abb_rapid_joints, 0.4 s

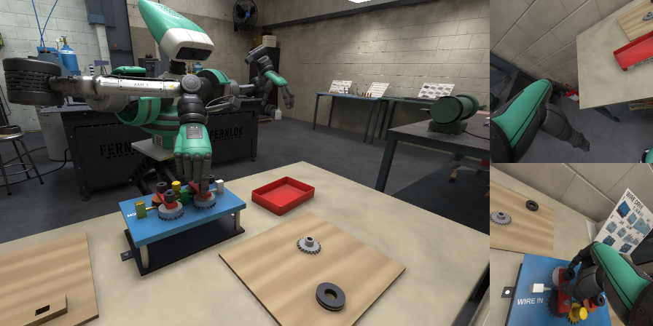R joints 134 72 -122 121 64 -88 93, 485 -335 137, 0 1 -100, 71 -70 -1, 18, tips 15 24 125, 15 70 125, 6 44 74, -10 41 65, -22 39 60. L joints 89 78 -44 139 84 -97 57, 378 228 251, 1 0 -100, -100 0 -1, 96, tips 15 12 123, 21 -106 124, 4 -106 125, -13 -107 122, -28 -104 102. Torso joints 230. Base. Camera 828 -694 383, -51 78 -36, 83 55 3
T_ROB_R: MoveAbsJ [134.3,71.8,-121.5,121.2,64.1,-88.0,92.6], vmax, fine, tool0;
T_ROB_R: g_MoveTo 17.7;
T_ROB_R: Set_thumb [14.7,24.0,124.7];
T_ROB_R: Set_index [15.2,69.9,125.3];
T_ROB_R: Set_middle [6.3,43.6,74.1];
T_ROB_R: Set_ring [-10.2,40.8,65.5];
T_ROB_R: Set_little [-21.8,39.1,59.6];
T_ROB_L: MoveAbsJ [89.3,77.6,-44.4,139.1,84.3,-96.9,57.4], vmax, fine, tool0;
T_ROB_L: g_MoveTo 96.0;
T_ROB_L: Set_thumb [15.0,12.0,123.1];
T_ROB_L: Set_index [21.1,-105.7,124.2];
T_ROB_L: Set_middle [4.0,-106.2,125.3];
T_ROB_L: Set_ring [-12.6,-106.9,121.5];
T_ROB_L: Set_little [-28.2,-104.4,102.2];
Set_torso [229.9];
Set_base [0.0,0.0,0.0];

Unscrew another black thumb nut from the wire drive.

T_ROB_R: MoveAbsJ [128.0,52.7,-119.3,102.6,82.2,-110.0,137.4], vmax, fine, tool0;
T_ROB_R: g_MoveTo 17.2;
T_ROB_R: Set_thumb [14.8,24.1,124.7];
T_ROB_R: Set_index [15.1,69.1,125.9];
T_ROB_R: Set_middle [6.2,42.9,73.7];
T_ROB_R: Set_ring [-10.2,40.8,65.6];
T_ROB_R: Set_little [-21.5,39.1,59.6];
T_ROB_L: MoveAbsJ [89.6,77.3,-44.2,138.9,84.5,-97.2,57.4], vmax, fine, tool0;
